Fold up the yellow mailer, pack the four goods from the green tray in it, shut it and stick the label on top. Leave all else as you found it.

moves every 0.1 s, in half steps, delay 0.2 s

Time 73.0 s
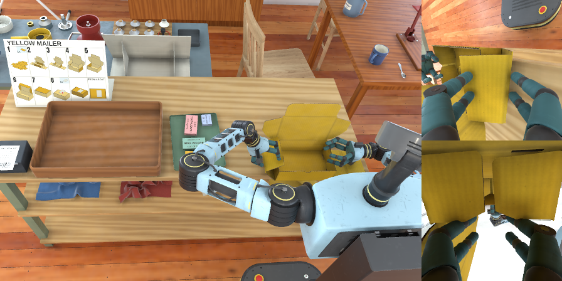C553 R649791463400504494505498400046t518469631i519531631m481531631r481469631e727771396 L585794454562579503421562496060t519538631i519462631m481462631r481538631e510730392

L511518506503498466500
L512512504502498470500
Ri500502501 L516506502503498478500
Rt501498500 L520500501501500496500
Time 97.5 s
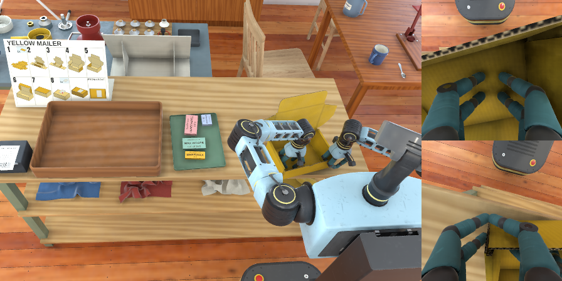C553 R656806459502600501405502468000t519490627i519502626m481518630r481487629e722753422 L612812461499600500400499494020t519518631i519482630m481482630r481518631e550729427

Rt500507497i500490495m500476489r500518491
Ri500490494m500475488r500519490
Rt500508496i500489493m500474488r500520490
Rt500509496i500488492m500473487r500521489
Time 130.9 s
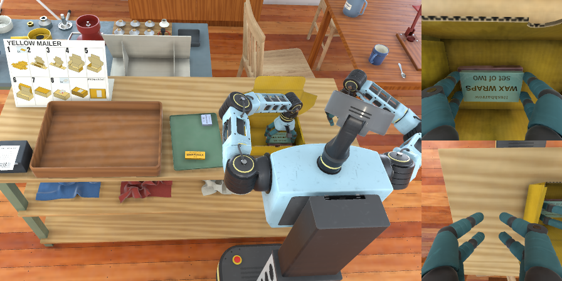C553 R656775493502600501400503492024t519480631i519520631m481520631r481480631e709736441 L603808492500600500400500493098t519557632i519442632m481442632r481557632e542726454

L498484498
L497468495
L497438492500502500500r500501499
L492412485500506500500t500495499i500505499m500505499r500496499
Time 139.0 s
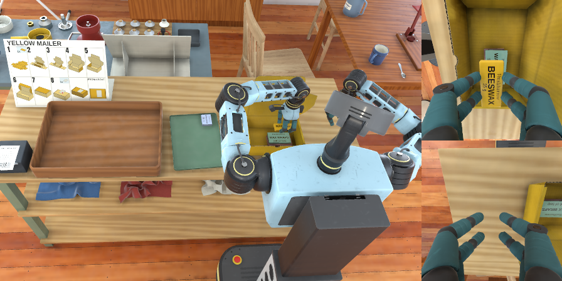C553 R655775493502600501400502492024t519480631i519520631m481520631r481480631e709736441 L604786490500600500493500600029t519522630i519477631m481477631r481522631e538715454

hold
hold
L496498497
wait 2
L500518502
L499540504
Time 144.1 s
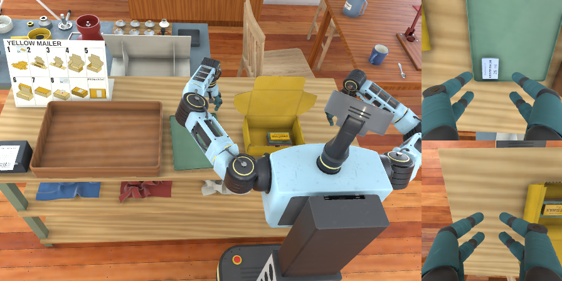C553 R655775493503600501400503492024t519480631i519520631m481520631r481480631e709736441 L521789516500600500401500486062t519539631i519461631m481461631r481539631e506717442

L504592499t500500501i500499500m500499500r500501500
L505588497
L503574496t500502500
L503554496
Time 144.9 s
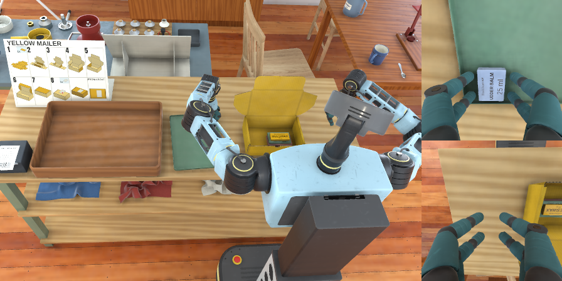C553 R655775493503600501400503492024t519480631i519520631m481520631r481480631e709736441 L522812516500600500401500486052t519534631i519466631m481466631r481534631e511729445

Lt500491497i500516496m500516496r500485496
L498504498t500483494i500528490m500528490r500473490
L498504500t500479493i500532487m500532487r500467487
Li500532488
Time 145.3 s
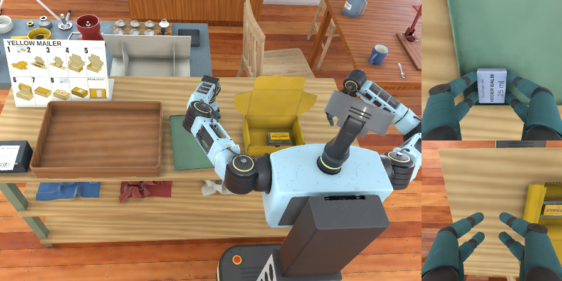C553 R655775493502600501400503492024t519480631i519520631m481520631r481480631e709736441 L522812516500600500401500486040t519528630i519472631m481472631r481528631e511729445

L498502500r500469488
L498492500
L498482500
L498466500
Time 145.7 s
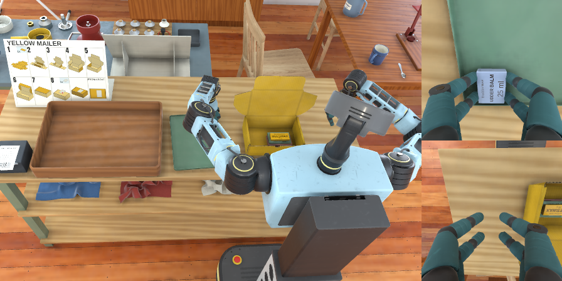C553 R655775493502600501400503492024t519480631i519520631m481520631r481480631e709736441 L522812516500600500401500487039t519527630i519472630m481472630r481527630e512730445

L499450496
L500426488500502500500
L501408478500508500500
L499406449500524500500
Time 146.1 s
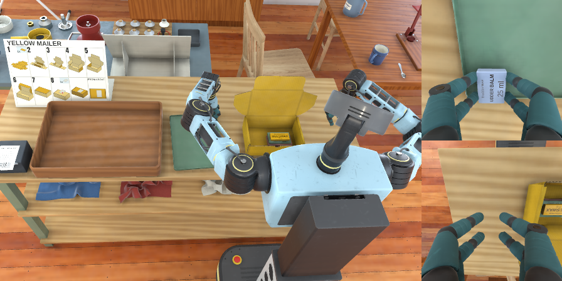C553 R655775493503600501400503492024t519480631i519520631m481520631r481480631e709736441 L522807517500600500401500487039t519527630i519472630m481472630r481527630e510727445

L500416419500538500500e426442443
L501434383498556500500e413452420
L506450361498568500500e414464409
L526466362496576499500e431480417
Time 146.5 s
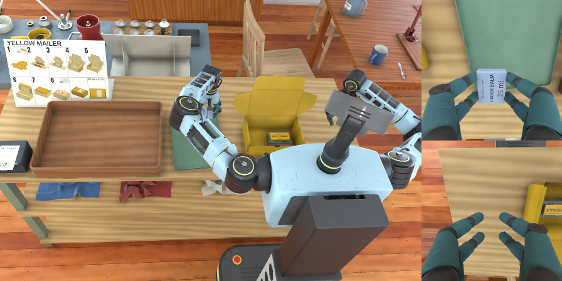C553 R655775493502600501400502492024t519480631i519520631m481520631r481480631e709736441 L522792508499600501400499501039t519527630i519472630m481472630r481527630e500718438

L552476380496578499500e458490443
L591484414496580499500e494490489
L624490443496580499500e524488530
L649496465496580499500
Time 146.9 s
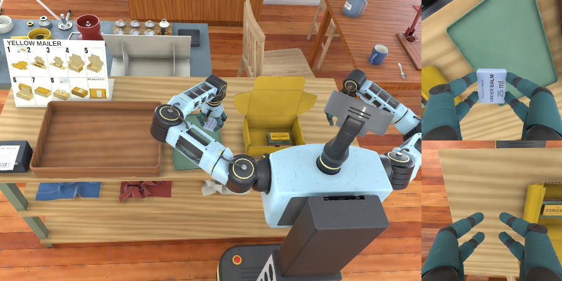C553 R655774492503600501400503492024t519480631i519520631m481520631r481480631e709736441 L527786486499600502410499543038t519527630i519472630m481472630r481527630e487713424

L659498477498580500500
L662500484498580500500
L657500491498578498500
L642502509498576498500
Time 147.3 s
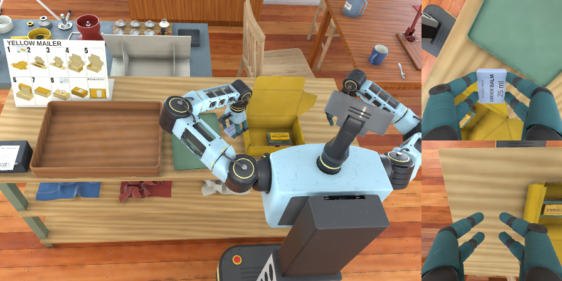C553 R655775493503600501400503492024t519480631i519520631m481520631r481480631e709736442 L552785481499600501439499580038t519527630i519472630m481472630r481527630e493711431

L621504530500570498500e596506563
L585506543500556498500
L554504544500540498500
L526502530502524498500
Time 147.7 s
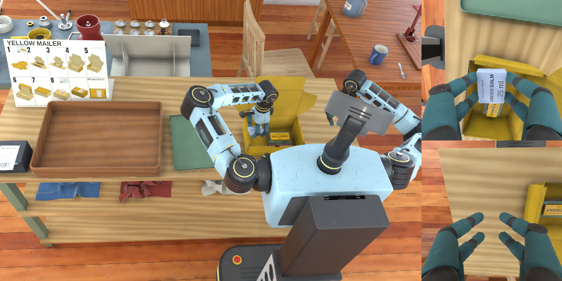C553 R655775493503600501400503492024t519480631i519520631m481520631r481480631e709736441 L575786483499600500479500598038t519527630i519472630m481472630r481527630e509711444

hold
hold
L498500498500500498500
hold
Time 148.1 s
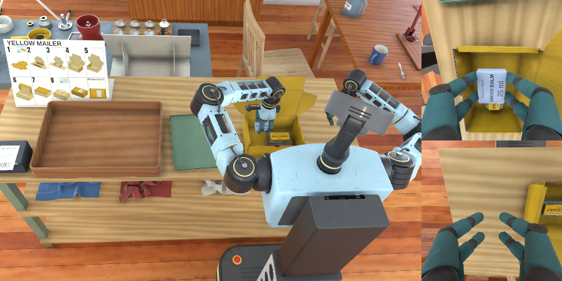C553 R655775493502600501400503492024t519480631i519520631m481520631r481480631e709736441 L580786488499600500493500600038t519527630i519472630m481472630r481527630e517712448

hold
L500524502t500477493i500536484m500537484r500464484
L501554504t500474491i500541480m500541480r500460480
L503588505t500473490i500542479m500542479r500459479
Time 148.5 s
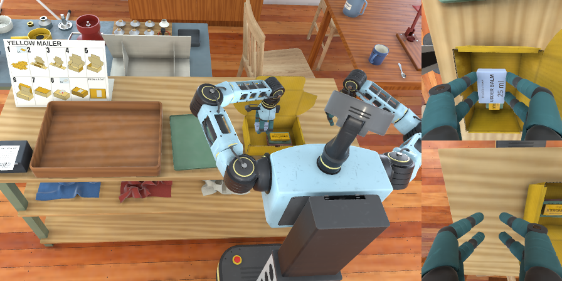C553 R655775493502600501400503492024t519480631i519520631m481520631r481480631e709736441 L580786488500600500493500600038t519527630i519472630m481472630r481527630e517712448

L503604507
L503598505
L502582502
L500558498
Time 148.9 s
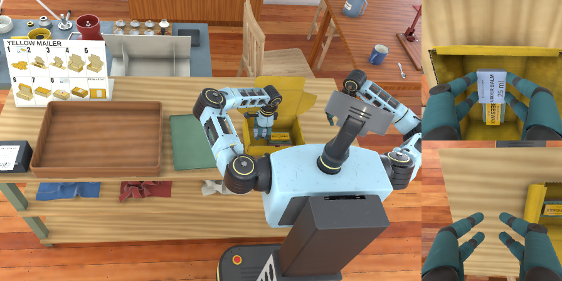C553 R655775493502600501400503492024t519480631i519520631m481520631r481480631e709736441 L580801490500600499493501600038t519527630i519473630m481473630r481527630e520719450

L498540498t500479493i500533486m500533486r500467486
L498522498t500493498i500512497m500512497r500488497
L498512498t500501500i500499500m500499500r500501500
Lt500503500i500497500m500497500r500503500
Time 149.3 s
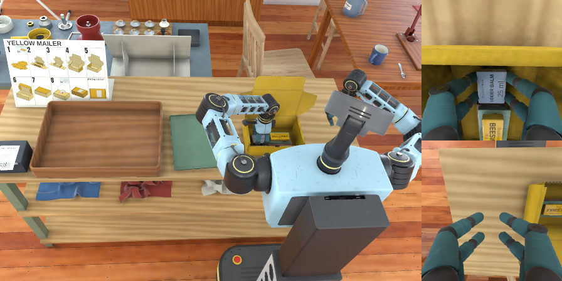C553 R655775493502600501400503492024t519480631i519520631m481520631r481480631e709736441 L581811490500600500493500600038t519527630i519472630m481472631r481527630e522725450

L500498498t500505500i500495500m500495500r500505500
Lt500507500i500493500m500493500r500507500
L498492498t500506500
L498484498t500504501i500497501
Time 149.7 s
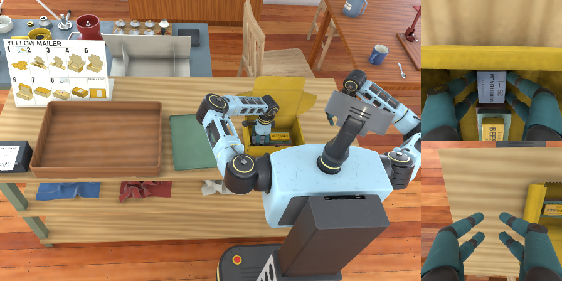C553 R655775493502600501400503492024t519480631i519520631m481520631r481480631e709736441 L581812490500600500493500600047t519531630i519468631m481469631r481531630e523726450

L498468498t500501501m500499500
L499438496r500501501
L497408493t500494501i500506500m500506501r500494501
L486386488t500488500i500512499m500512500r500488500e470436487
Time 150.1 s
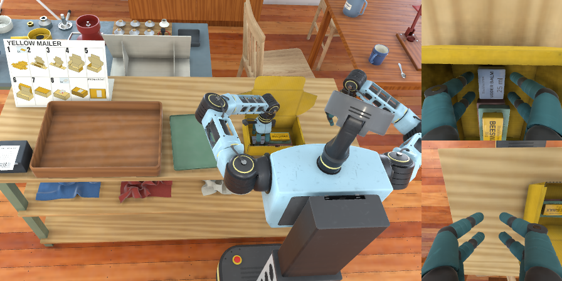C553 R655775493502600501400503492024t519480631i519520631m481520631r481480631e709736441 L581809490500600500493500600056t519536631i519464631m481464631r481536630e522725450

L469380479t500488500i500512500m500512500r500488500
L443392461t500489500i500511500m500512500r500488500
L423410446t500492498i500512497m500512497r500488497
L423436444t500497500i500504500m500504500r500496500
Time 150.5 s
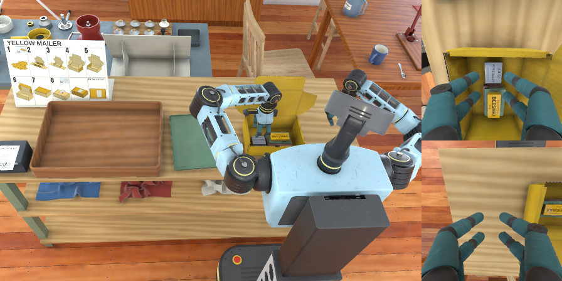C553 R655775493502600501400502492024t519480631i519520631m481520631r481480631e709736441 L578790488500600501493499600034t519525631i519474631m481474631r481526631e517715448

L438456454t500492497i500512496m500512496r500488496
L462476472t500485494i500522491m500521491r500479491
Lt500501501i500498501m500498501r500502501
hold
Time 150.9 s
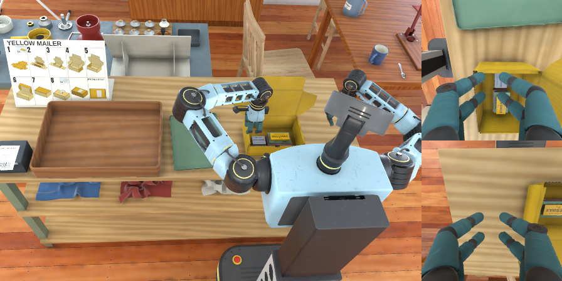C553 R655774493502600501400503492024t519480631i519520631m481520631r481480631e709736441 L566779479501600501493499600016t519517630i519485629m481485629r481515629e503709440

hold
hold
R496488499500500514500 L499502496502490498500
R495478503497500532500t500504498i500493498m500494498r500506498 L499502496505478497500
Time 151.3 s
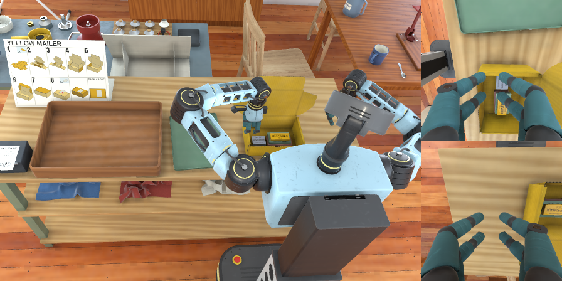C553 R655775493502600501400503492024t519480631i519520631m481520631r481480631e709736441 L565779479500600500493500600021t519519631i519482630m481482630r481518630e501708438

R491460507495500558500t500502500i500498500m500498500r500502500 L501506494509460493500
R488446510494500580500t500505499i500492498m500492498r500508498 L503506492512448490500
R486434514494502598500t500510497i500485494m500485494r500515495 L503508490514438488500
R483430518490504606500t500502500i500497500m500497500r500502500 L501508490514436488500
